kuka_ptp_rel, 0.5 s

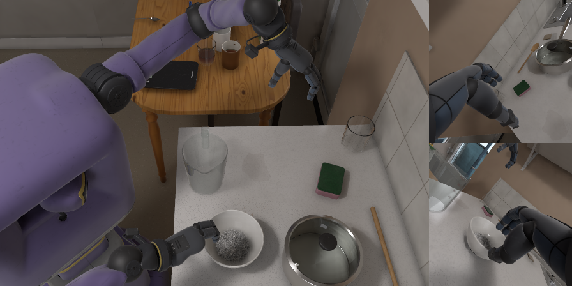R joints 91 7 -96 93 -135 24 -135, 458 189 111, 16 45 -88, 30 83 48, 41, tips 16 12 105, 26 69 106, 7 69 106. L joints 14 96 28 103 82 -94 35, 408 539 325, 0 -1 -100, -91 -41 0, 77, tips 17 6 106, 26 -87 106, 7 -87 106. Torso joints 346. Camera 738 -64 968, -42 44 -79, 72 69 0

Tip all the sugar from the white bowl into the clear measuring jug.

R: PTP_REL {A1 -3.05, A2 -1.25, A3 -0.42, A4 -2.51, A5 -2.50, A6 -1.12, A7 -0.43}
R: GRIP(27.3)
R: SET_thumb({thumb_x 0.1, thumb_y 7.2, thumb_z 0.0})
R: SET_index({index_x 0.0, index_y -8.8, index_z -0.1})
R: SET_middle({middle_x 0.0, middle_y -8.8, middle_z -0.1})
L: GRIP(77.0)
